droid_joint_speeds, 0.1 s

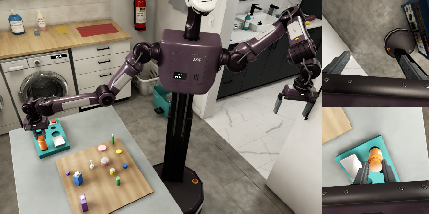R joints 20 34 56 53 18 -92 81, 307 -738 114, 0 0 -100, 30 -95 0, 28. L joints 22 135 -16 120 -77 41 109, 309 449 452, 0 0 -100, 0 -100 0, 110. Torso joints 911. Base. Camera 1217 -49 1085, -80 -5 -60, -10 99 5

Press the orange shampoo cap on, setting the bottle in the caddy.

[0.03, 0.00, 0.03, -0.13, -0.02, 0.13, 0.00, 1.00, 0.01, 0.00, 0.00, 0.01, 0.00, 0.00, 0.00, 0.00, 0.000, 0.000, 0.000, 0.00]
